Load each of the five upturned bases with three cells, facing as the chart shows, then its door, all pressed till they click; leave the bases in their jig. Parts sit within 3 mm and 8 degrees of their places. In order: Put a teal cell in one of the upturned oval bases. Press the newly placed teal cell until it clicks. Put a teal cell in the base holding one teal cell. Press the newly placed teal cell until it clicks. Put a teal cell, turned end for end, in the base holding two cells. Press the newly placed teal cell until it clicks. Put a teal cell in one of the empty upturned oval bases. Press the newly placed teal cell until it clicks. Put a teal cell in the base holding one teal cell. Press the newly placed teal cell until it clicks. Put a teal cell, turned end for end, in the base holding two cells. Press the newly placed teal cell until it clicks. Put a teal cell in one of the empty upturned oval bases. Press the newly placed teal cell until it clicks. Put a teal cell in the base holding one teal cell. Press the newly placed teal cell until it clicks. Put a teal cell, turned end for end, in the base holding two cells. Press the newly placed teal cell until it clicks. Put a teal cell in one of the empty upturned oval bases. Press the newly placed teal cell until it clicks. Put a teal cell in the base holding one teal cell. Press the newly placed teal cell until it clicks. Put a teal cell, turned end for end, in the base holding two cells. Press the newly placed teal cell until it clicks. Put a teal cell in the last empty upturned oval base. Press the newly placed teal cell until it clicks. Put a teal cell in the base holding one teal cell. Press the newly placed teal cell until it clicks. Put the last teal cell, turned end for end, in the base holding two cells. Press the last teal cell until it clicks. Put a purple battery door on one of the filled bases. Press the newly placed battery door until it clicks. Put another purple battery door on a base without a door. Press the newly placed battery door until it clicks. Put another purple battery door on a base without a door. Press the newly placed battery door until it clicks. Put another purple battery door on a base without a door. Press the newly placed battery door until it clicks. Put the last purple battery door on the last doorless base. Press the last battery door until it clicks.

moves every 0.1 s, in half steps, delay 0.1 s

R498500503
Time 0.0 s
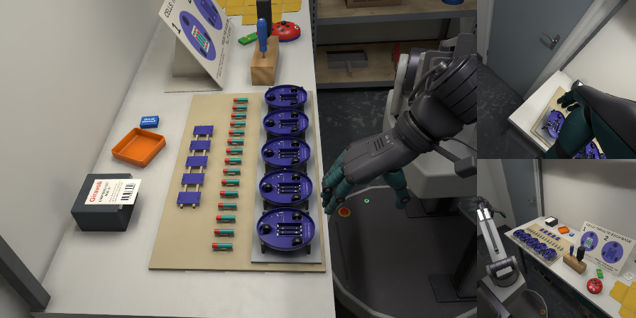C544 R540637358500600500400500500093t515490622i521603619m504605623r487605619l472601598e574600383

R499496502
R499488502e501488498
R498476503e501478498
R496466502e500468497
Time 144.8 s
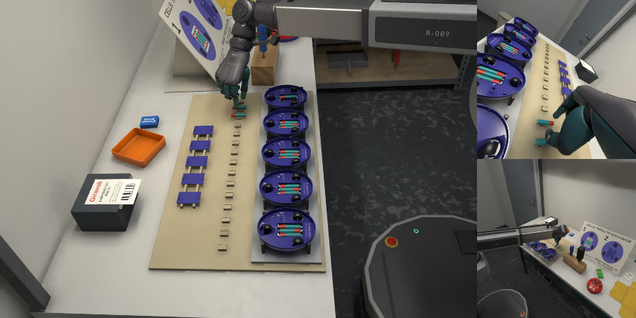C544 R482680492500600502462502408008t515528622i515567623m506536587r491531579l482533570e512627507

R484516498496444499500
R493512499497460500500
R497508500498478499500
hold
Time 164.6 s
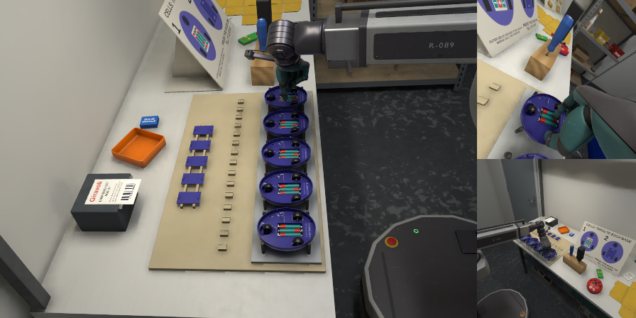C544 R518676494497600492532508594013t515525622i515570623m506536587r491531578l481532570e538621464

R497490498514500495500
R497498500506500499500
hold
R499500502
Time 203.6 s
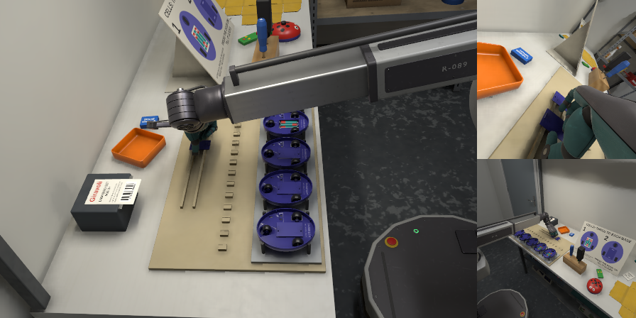C544 R456691460500600500507500600021t516520605i516576605m506536587r492531578l482532570e482637434

R500514500
R500506500
hold
Rt500501500i500498500
Rt501504499i501495500
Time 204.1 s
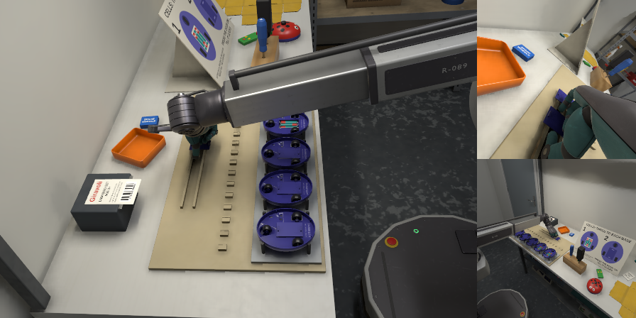C544 R456693460500600500507500600021t516520605i517575605m506536587r492531578l482532570e483638434

Ri501495500
Rt501504499i501495500
Rt500503499i500495499
Rt500499500i500499500
Rt500502499i500497498m500499498r500499498l501500498
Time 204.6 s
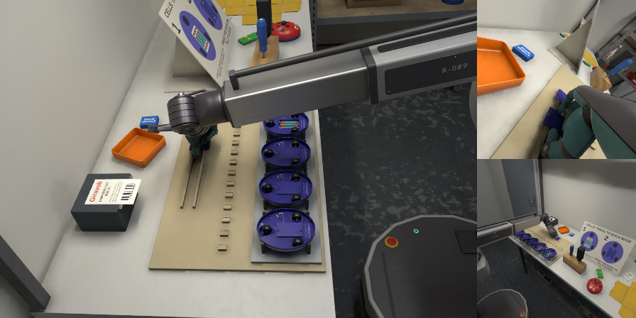C544 R456693460500600500507500600015t517523604i517570605m506536587r492531578l482532570e483638434

Rt500503499i501496498m500498496r500499496l501499496
Rt500505499i501495499m500498496l502499496
Rm500498496r500499496l501499496
Rm500498496r500499496l501499496
Rt500505498i500496499m500498496r500499496l501499496
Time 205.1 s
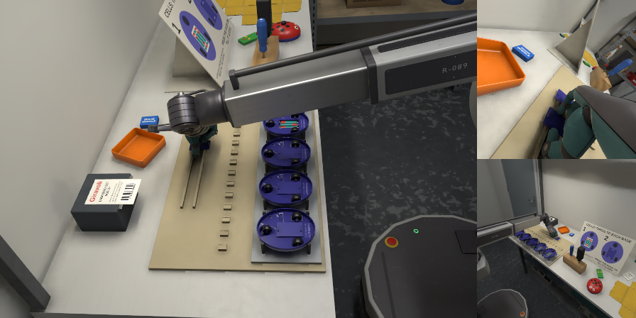C544 R456693460500600500507500600012t517524605i518568605m506534582r492530574l483531565e482638434

Rm500499496r500499496l501500497
Rt500504498m500499496r500499496l501500498
R500496503
R500490503m500500497r500500496l500501498
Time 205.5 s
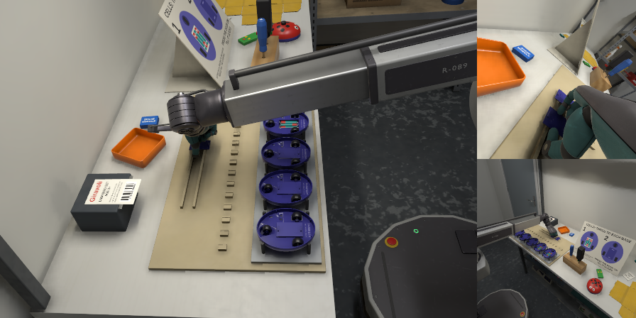C544 R456693460500600500507500600010t517525605i517568605m506532577r492529569l484530561e483638434

R499482502
R503478502
R519470505i501494498m500501498r499500497
R541462509
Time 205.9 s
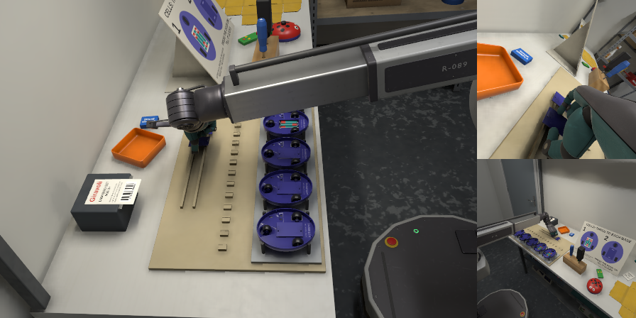C544 R457688461500600500507500600010t517525604i517569605m507532575r492529567l483531559e484633434

R567462515
R589466519
R601474520
R604480523
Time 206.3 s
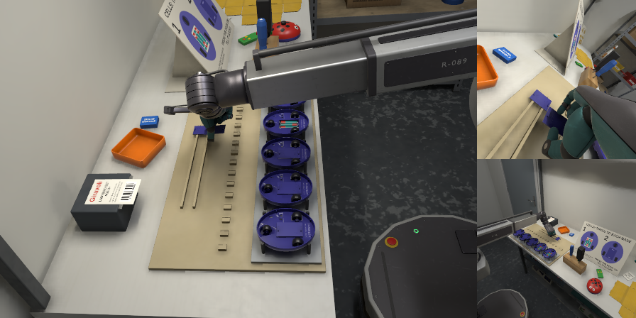C544 R473680463499600500507500600011t517525604i517569606m507533573r492529566l483531558e503627437

R604484523501502498500
R604488523
R604492523
R604494523
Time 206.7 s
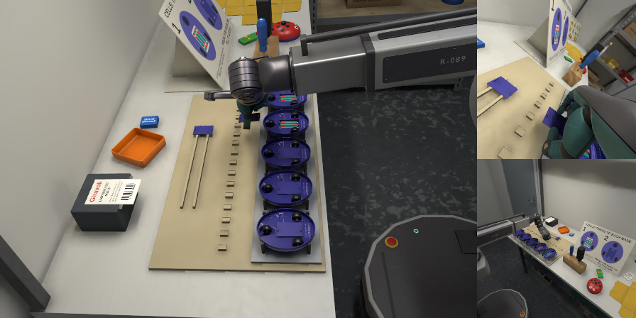C544 R496677468499600500507500600011t517525604i517569606m507533573r492529566l483531558e526624440

R596498519
R583504517
R563512514
R541516509
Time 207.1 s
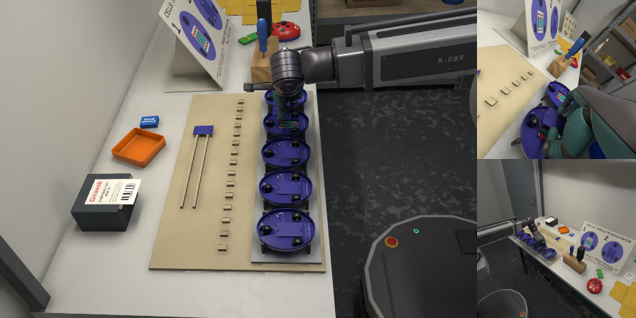C544 R518678472499600500507500600011t517525604i517569606m507533573r492529566l483531558e545624443

R516512505
R503504502
hold
Rt499502499i501494497r500501498
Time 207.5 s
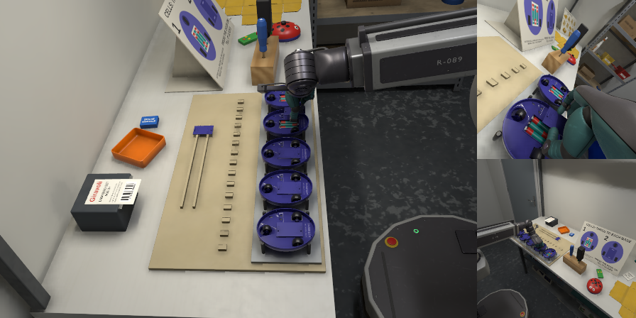C544 R521679473500600500508500600011t517525604i517569606m507533573r492529566l483531558e547625443

hold
hold
hold
hold
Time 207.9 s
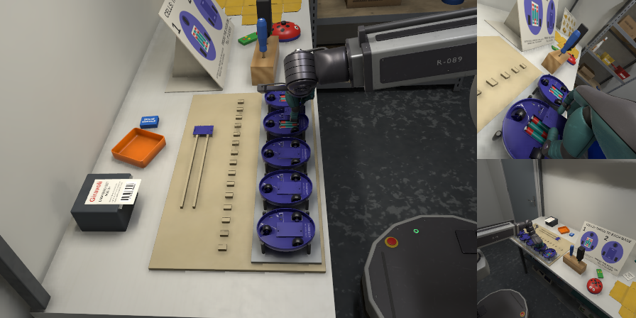C544 R521679473500600500508500600011t517525605i517569605m507533573r492529565l483531558e547625443

hold
R497502500
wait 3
R487508490494502501500
R476516482492504501500
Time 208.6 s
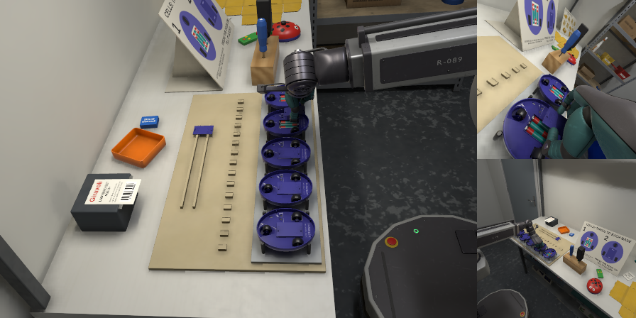C544 R520679472500600500508500600011t517525605i517569605m507533573r492529565l483531558e546626443

R477520484493502499500
R485522491494502501500
R492520497
R496516499
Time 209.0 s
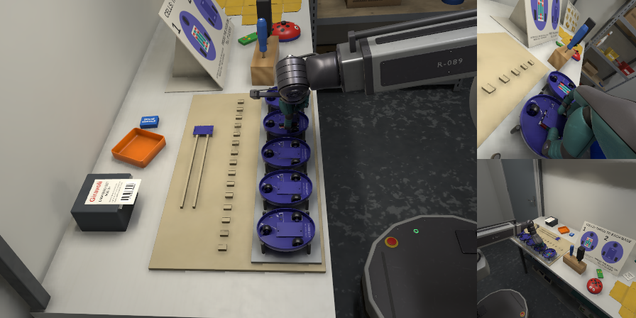C544 R516685469499600495510505599011t517525605i517569605m507533573r492529565l483531558e542629442

R497510500
Rt499502499i501495498r500500499
Rt500501500i501498500
Rt500499500i500501500r499500500l499500500
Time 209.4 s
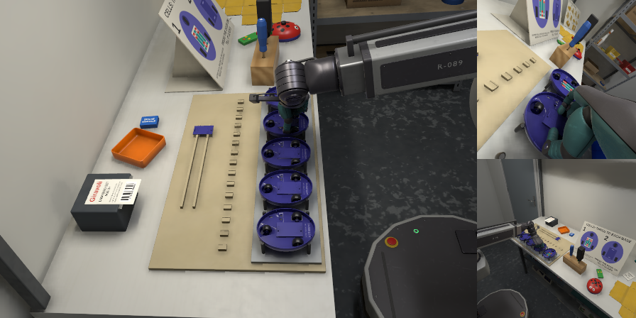C544 R516686469499600495510505599011t517525605i518569605m507533573r492529565l483531558e542630442

R499500502r499500500l499500500
Rt500498500i499502500r500500499l501500500
Rr501500500l501500500
Rt499496501i499503500
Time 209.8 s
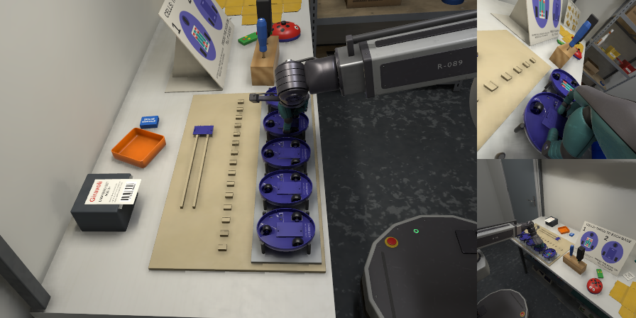C544 R516686469499600495510505599013t517523605i517570605m507533573r492529565l482531558e542629442

Rt499493502i499507500m500501504r500500503l500500502
Rt499493502m500502508r499501505l500500508
Rt499496501m500502508r499501506l500500505
Rt500500499m500502507r499501505l500501508
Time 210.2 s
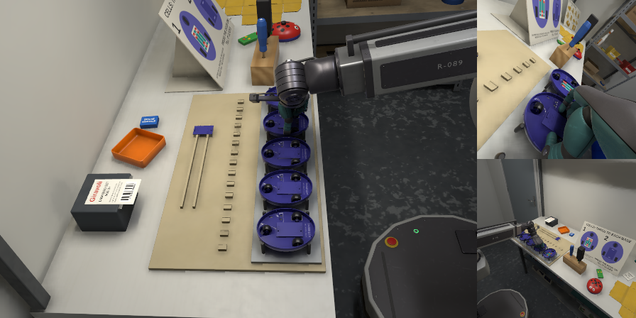C544 R516686469499600495510505599024t516517607i516577605m507534579r492530570l482531562e542629442

Rm500501506l500501506
R499498502t500502499r500501503l500501506
Rm500501503r500501503
R499496502498500499500
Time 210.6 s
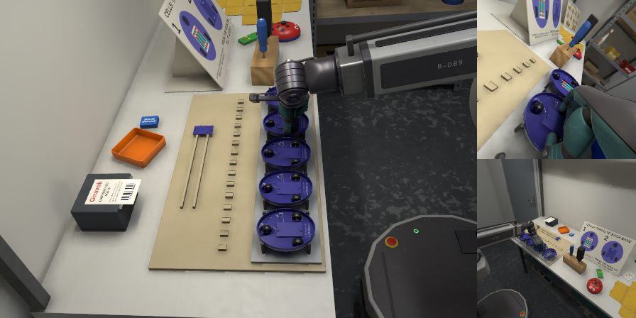C544 R516685469499600495510505599023t516518606i516577605m507536585r491531576l482532569e542629442

R500490500497502500500r500500502
R498486499497506500500t500502500i500498500
R498490493494508501500t501504498i501495500
R499496489493510499500i501495500
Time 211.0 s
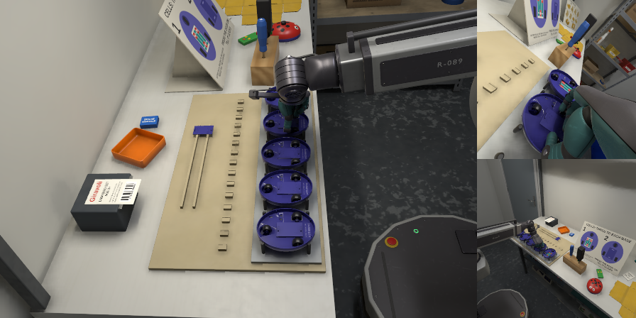C544 R516683468499600493513507599022t516520606i516576606m507536586r492532578l482532570e541627443

R498500486493510499500t501504499i501495500
R497502485492512501500t500505500i500495500
R499506489492512501500t500504500
R499510494493512502500
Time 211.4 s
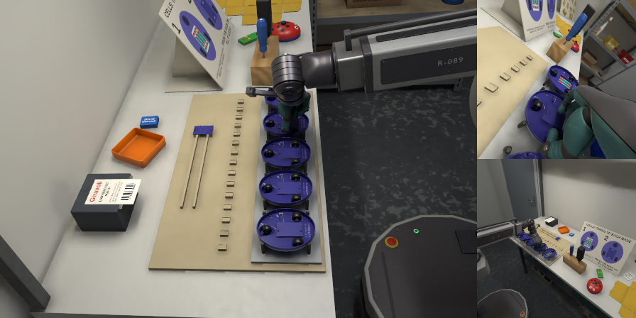C544 R516683465497599487521513597013t517525604i517570606m507536586r492532578l482532570e539626442

R498516499t500499499i500498499r500500499
R497520500497502500500t500502499i501495498m500498496r500499496l501500497
R499516502t500501500i500500501m500500501r500500499l501501500
Rt501500500i500500501m500500501
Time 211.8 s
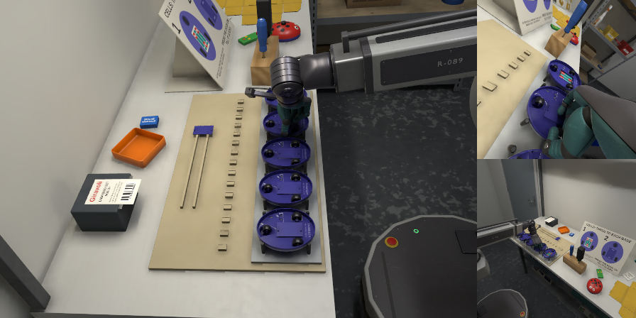C544 R516686464495599485526516595008t517527604i518564602m507535585r492531576l482532569e539628443

R497496498t501500500i499504503r500500502
R497484498t500499500i498507504
R499478502i499507502l500500501
R499480502t499498500i499503500
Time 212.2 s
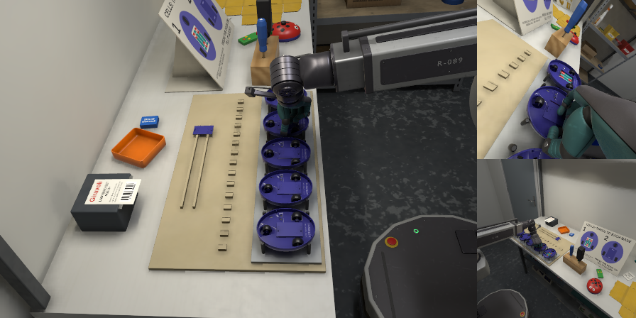C544 R516684464496599485525516595010t518527604i517569605m507536586r492531579l482533570e539625443

R499488502
Rt500499500i500499500
hold
hold
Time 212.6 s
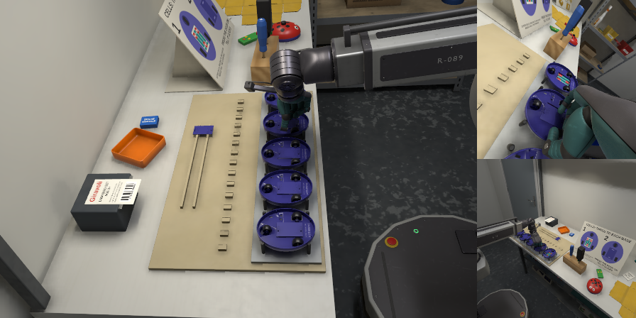C544 R516681464496599485525516595012t517526604i517570605m507536586r492531579l482532570e539624443

R497504495497500500500
R496506489492498501500t500503500i500497499m500500499r500500498l501500499
R497506488488498503500t500501500i500498500m500501500r500500499l500500501
R496506489486498505500t500501500i500498499l501500500
R498506493489498501500t500503499i500496499m500499497r500499496l501499498
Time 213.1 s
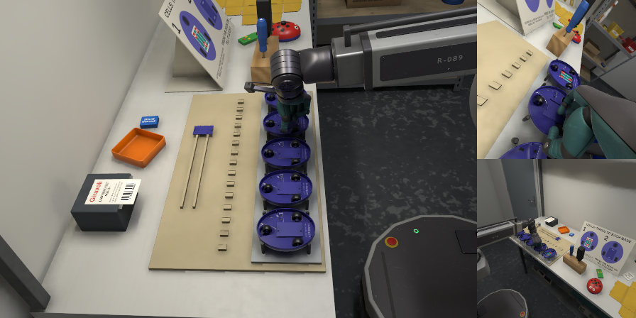C544 R515683461494597478524523594010t517527604i517568605m507536586r492531578l482532570e540624444

R497506498492500501500t500499500i500499500m500500501r499500500l500500501
R497510500t500500501i500501500r500500501
R499514502t500499501l500501502
R500508503i500501500
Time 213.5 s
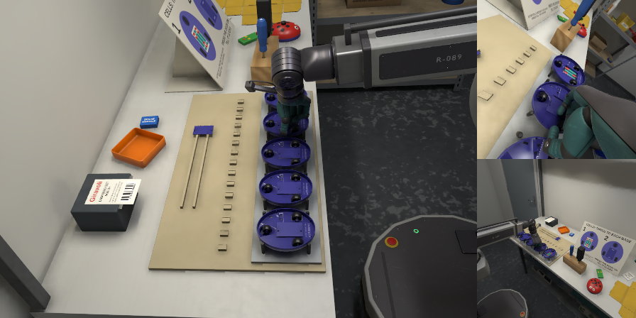C544 R515684460493596473524528593009t517527604i518567605m507536587r491531578l482532570e540625445

R500504503
R502502504i499502502
R502502504
R501502506i499503503
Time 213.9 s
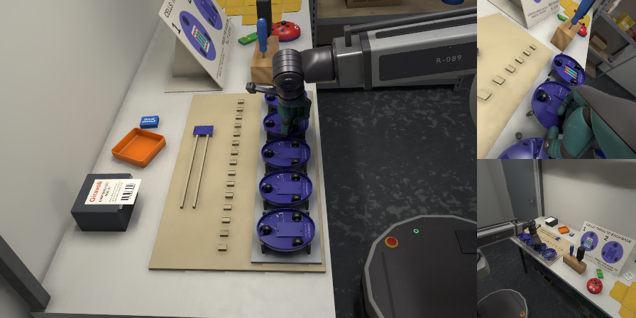C544 R515685461493596473523527593009t517527604i518566604m507536587r492531579l482532571e541625445

Ri499504503
R502502504i499505503
R502502504i499506503
R501502506
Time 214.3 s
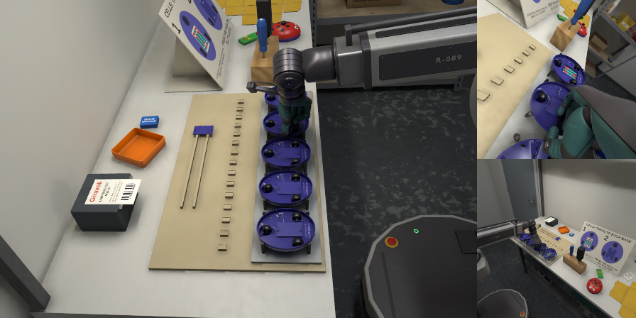C544 R516685461493596473523527593008t517527604i518565604m507536587r492531579l482532571e541625446

Ri498507503
R500498503
R499492504501500498500i498507503
R500496510512500497500i499506502
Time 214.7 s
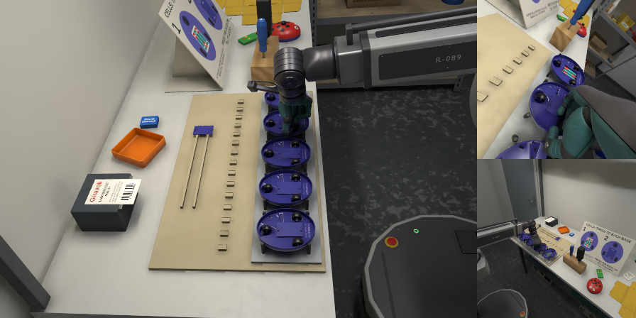C544 R516684462494596474523527593011t517527604i517570607m507536587r492531579l482532571e541625446

R497504513522500494500
R498514509516500495500i500499499
R498520503507500498500i500498499
R499518502i500498500
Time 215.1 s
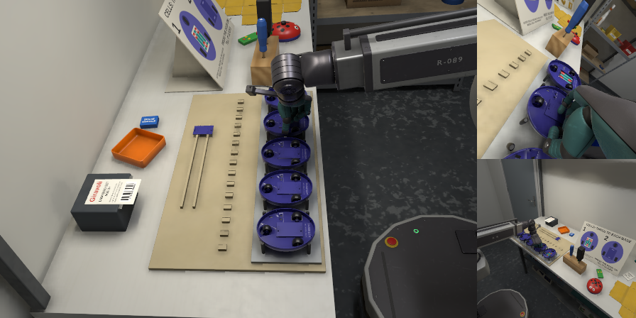C544 R516685464496599485524515596011t517527604i517570605m507536587r492531579l482532571e540627443

hold
R497500498
R495486496t500498500i499503503
R497480498i499503502
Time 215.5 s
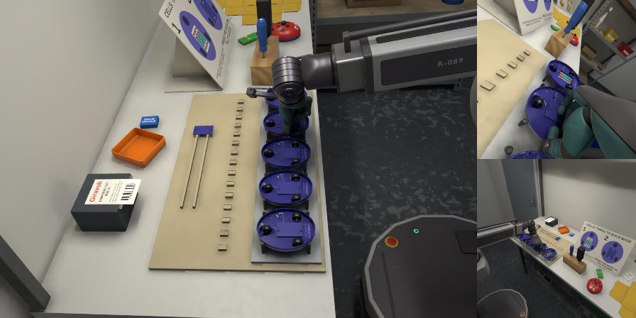C544 R516684464496599485524515596011t517527604i517569606m507536587r492531579l482532571e540627443

R499480502t500499500i500501500
R500488503
hold
hold
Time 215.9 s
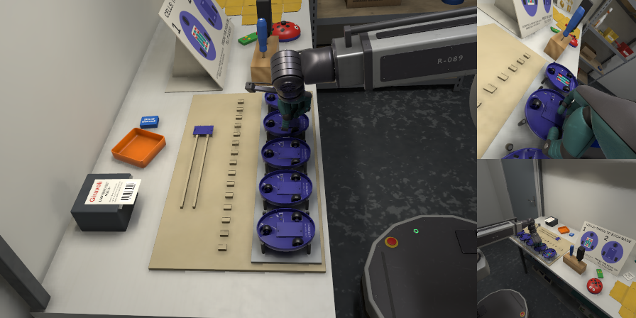C544 R516681464496599485524515596012t517526604i517570606m507536587r492531579l482532571e540624443

hold
R482492504502498501500t500497500i500503500
R464484507503496500500t499494501i499506499
R441486510504494498500t499494501
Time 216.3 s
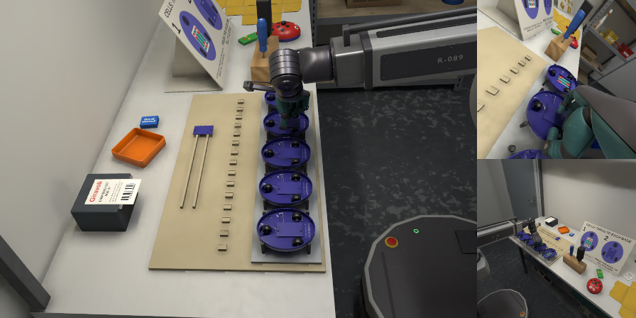C544 R513680465497599486523514596016t517523604i517572605m507536587r492531579l482532571e537623443

R423492514507494498500i499504500
R411498517508494499500
R404502519507494501500
R402506518506492499500
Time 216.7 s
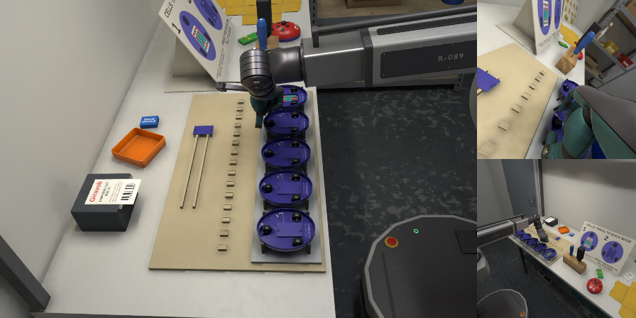C544 R494679468499600491518509598022t516520605i516576605m507536587r492531579l482532571e518624444

R404508519506492499500
R404512519507494501500
R407516519507494501500
R415518515506494502500
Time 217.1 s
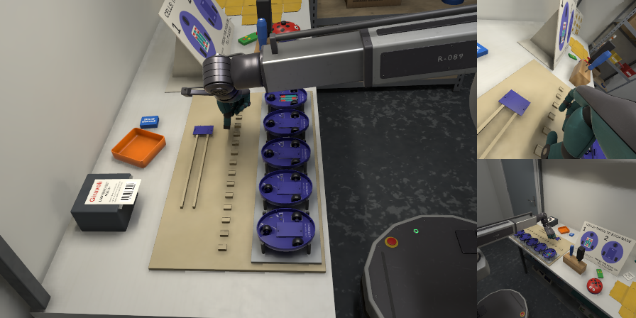C544 R471682473501600496513504599022t516520605i516576605m507536587r492531579l482532571e498627446

R429520513506494502500
R449522511506494502500
R469520507504496501500
R486512505
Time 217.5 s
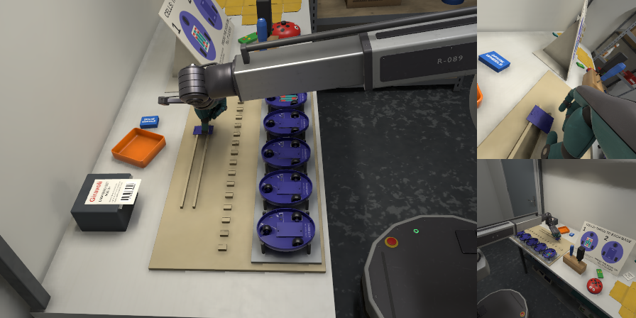C544 R461686475500600500509500600022t516520605i516576605m507536587r492531579l482532571e487632446

R496504502
hold
hold
hold
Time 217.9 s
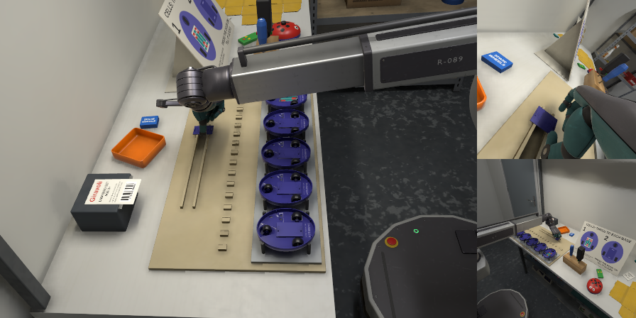C544 R461686475500600500509500600022t516520605i516576605m507536587r492531579l482532571e487632446

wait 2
R486508505500498500500
R477516507500496500500
R481520505
R490520503500498500500
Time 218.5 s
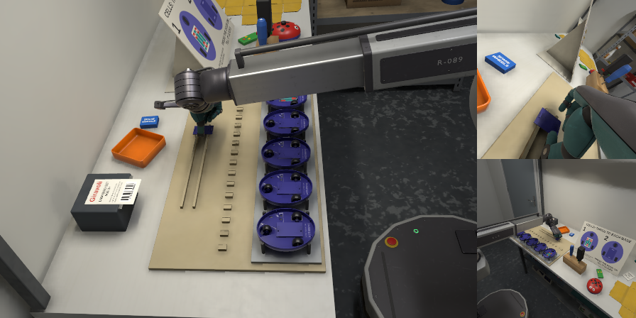C544 R458688476500600500508500600022t516520605i516576605m507536587r492531579l482532571e484635447

R496520502
R499520502
R499514502
R499506502
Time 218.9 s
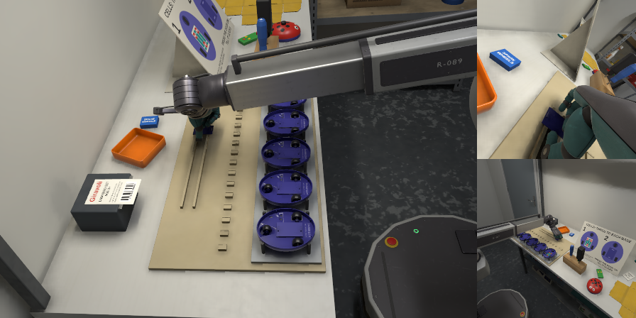C544 R457693476500600500507500600022t516520605i516576605m507536587r492531579l482532571e484638447

hold
Rt500501499i500498500
Rt501504499i501495500
Rt501504499i501495500
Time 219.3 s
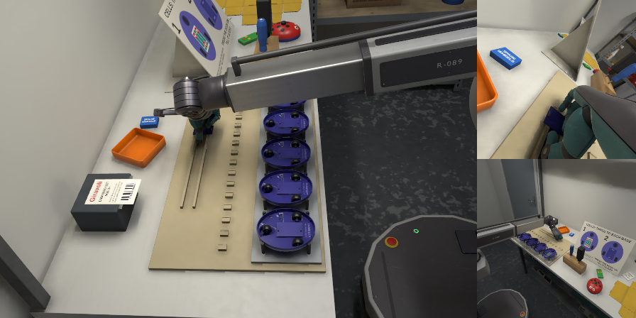C544 R457693476500600500507500600019t517521605i517574605m507536587r492531579l482532571e484639447

Rt501504499i501495500
Rt500504500i500495500
Rt500499500i500499500
Rt500502499i500497498m500499498r500499497l501500499
Rt500503499i501496498m500498496r500499496l501499496
Rt500505498i501495498m500498496r500499496l502499496
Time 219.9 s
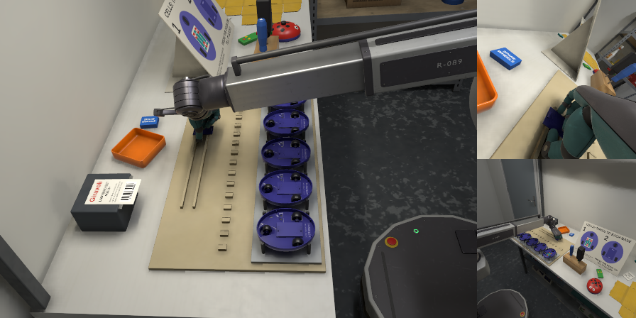C544 R457693476500600500507500600014t517524604i517570605m507535585r492531577l482532569e484638447

Rm500498496r500499496l502499496
Rm500498496r500499496l501499496
Ri500496499m500498496r500499496l501499496
Rt500504499m500499496r500499496l501500497
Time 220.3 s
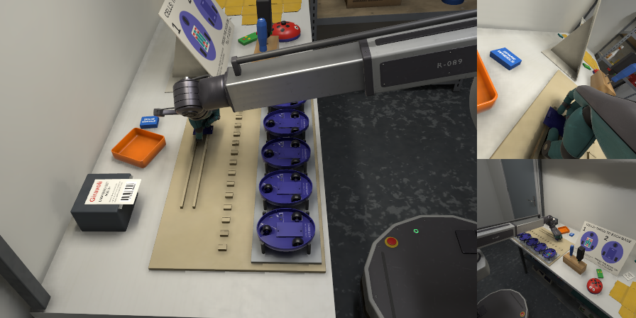C544 R457693476500600500507500600011t517525604i518569604m507533581r492530573l483531564e484638447

Rm500499496r500499496l501500497
R502496501m500499496r500499496
R502488501
R499482502m500500497r500500497l500501499
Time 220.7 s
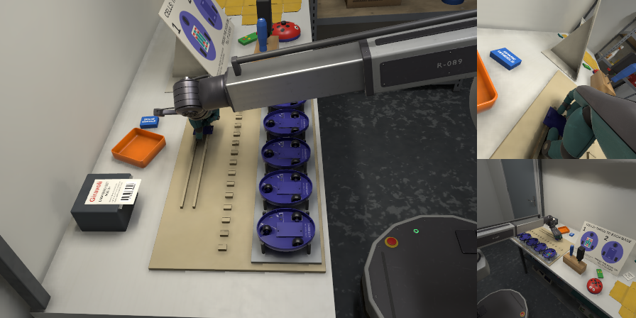C544 R457692476500600500507500600010t517525604i517569605m507532575r492528569l484530560e484637447

R500478503
R515470507
R535464514m500501499r500500498
R557466524
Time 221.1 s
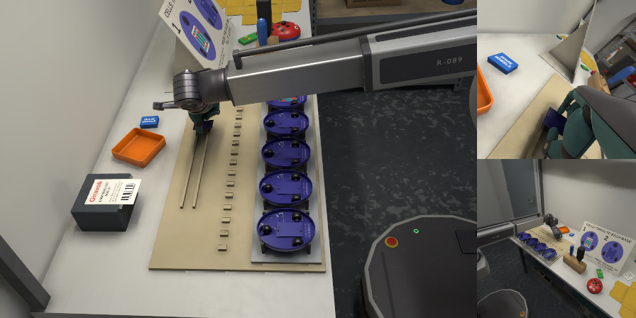C544 R459686477500600500507500600010t517525604i517569605m507532573r492529567l483531559e488632448

R577470532
R587476538
R590480540
R590484537
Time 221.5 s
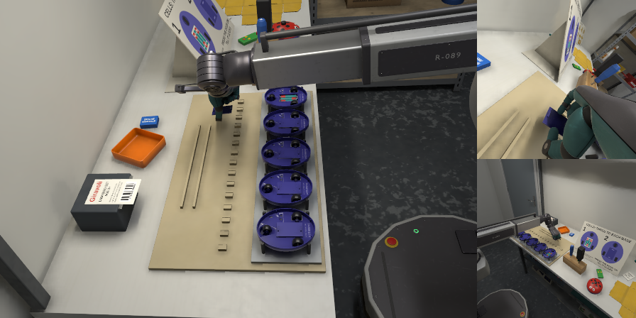C544 R479680485499600500507500600011t517525604i517569605m507533573r492529567l483531559e506626454

R590486537
R590490537
R589492539
R592496539
